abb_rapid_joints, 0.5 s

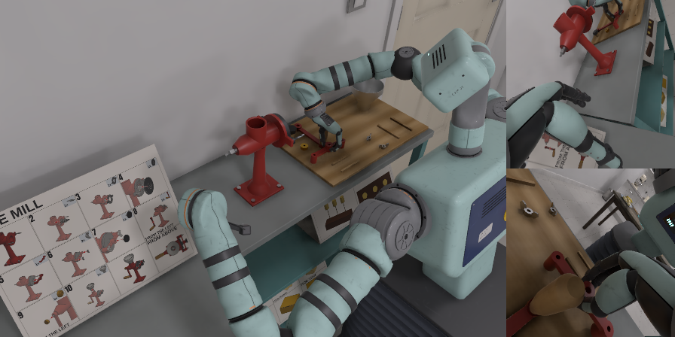R joints 105 31 -96 69 -95 125 -3, 483 -72 876, 0 0 -100, -97 -24 0, 16, tips 13 24 104, 20 53 105, 5 52 105. L joints -11 67 54 119 140 -113 13, 336 446 983, 0 0 -100, -77 64 0, 81, tips 13 10 103, 18 -89 104, 3 -89 105. Torso joints 180. Base. Camera -236 818 1779, 58 -47 -67, -63 -77 0
T_ROB_R: MoveAbsJ [105.4,31.1,-95.7,69.0,-95.0,125.3,-2.5], vmax, fine, tool0;
T_ROB_R: g_MoveTo 15.9;
T_ROB_R: Set_thumb [12.9,23.9,104.1];
T_ROB_R: Set_index [20.1,52.5,105.3];
T_ROB_R: Set_middle [4.9,52.3,105.0];
T_ROB_L: MoveAbsJ [-10.8,66.7,54.2,119.0,139.6,-113.1,12.8], vmax, fine, tool0;
T_ROB_L: g_MoveTo 80.6;
T_ROB_L: Set_thumb [12.7,10.3,103.3];
T_ROB_L: Set_index [17.8,-89.0,104.3];
T_ROB_L: Set_middle [3.5,-89.5,105.3];
Set_torso [179.5];
Set_base [0.0,0.0,0.0];

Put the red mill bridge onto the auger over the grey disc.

T_ROB_R: MoveAbsJ [110.6,39.7,-88.6,80.6,-96.3,124.5,-3.5], vmax, fine, tool0;
T_ROB_R: g_MoveTo 1.4;
T_ROB_R: Set_thumb [14.8,42.1,98.1];
T_ROB_R: Set_index [18.1,42.1,101.6];
T_ROB_R: Set_middle [5.0,43.6,101.3];
T_ROB_L: MoveAbsJ [-10.8,66.7,54.3,119.0,139.7,-113.1,12.7], vmax, fine, tool0;
Set_base [-0.1,0.2,0.0];
